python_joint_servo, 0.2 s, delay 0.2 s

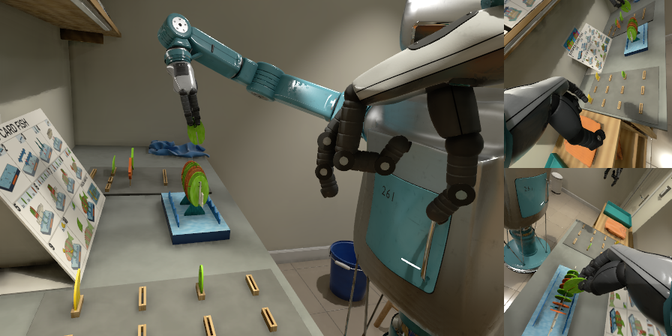R joints 117 46 -82 56 119 -110 -57, 527 -345 282, -23 -16 -96, 12 97 -19, 0, tips 15 40 125, 25 53 126, 6 56 125. L joints -28 110 69 115 113 -71 6, 451 266 316, 0 -1 -100, -77 64 0, 44, tips 15 -6 121, 15 -87 122, 6 -44 74. Torso joints 225. Base. Camera 627 462 399, -30 -91 -28, -95 29 9
right.servo_j([2.035, 0.801, -1.437, 0.977, 2.069, -1.923, -0.990])
right.gripper.move(0.000)
right.move_thumb(0.015, 0.040, 0.125)
right.move_index(0.025, 0.053, 0.126)
right.move_middle(0.006, 0.056, 0.125)
left.servo_j([-0.484, 1.913, 1.207, 2.009, 1.973, -1.231, 0.107])
left.gripper.move(0.044)
left.move_thumb(0.015, -0.006, 0.121)
left.move_index(0.015, -0.087, 0.122)
left.move_middle(0.006, -0.044, 0.074)
torso.move(0.225)
base.move(0.000, 0.000, 0.000)

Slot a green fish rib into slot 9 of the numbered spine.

right.servo_j([1.942, 0.935, -1.395, 0.888, 2.143, -1.906, -1.401])
right.move_thumb(0.016, 0.045, 0.123)
right.move_index(0.024, 0.050, 0.125)
right.move_middle(0.006, 0.054, 0.125)
left.servo_j([-0.482, 1.914, 1.209, 2.007, 1.975, -1.235, 0.107])
left.move_thumb(0.015, -0.007, 0.121)
left.move_middle(0.006, -0.044, 0.073)
torso.move(0.224)
